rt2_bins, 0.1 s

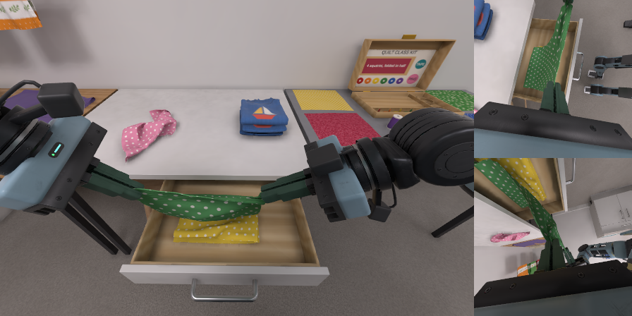R 414 -54 960, 10 83 -55, -99 10 -2, 2. L 407 162 976, 21 -49 -85, -97 1 -24, 2. Base. Head 0 42. Camera 232 0 1201, 74 0 -67, 0 -100 0

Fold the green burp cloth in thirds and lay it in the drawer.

0 129 128 130 128 128 128 252 129 128 130 128 128 128 255 128 128 128 128 128
